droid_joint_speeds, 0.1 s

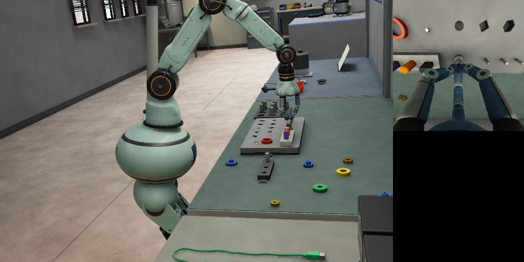R joints 9 25 105 2 43 -50, 462 -70 74, -1 0 -100, 76 65 -1, 1, tips 0 -10 147, 7 4 147, -7 4 147. Torso joints 282. Base. Camera 30 -1770 572, 3 96 -29, 99 -7 -11

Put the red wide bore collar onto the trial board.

[0.10, -0.16, 0.13, 0.01, 0.03, -0.31, 0.64, 0.000, -0.055, -0.002, 0.049, 0.031, -0.001, -0.049, 0.031, -0.001, 0.000, 0.000, 0.000, 0.00]
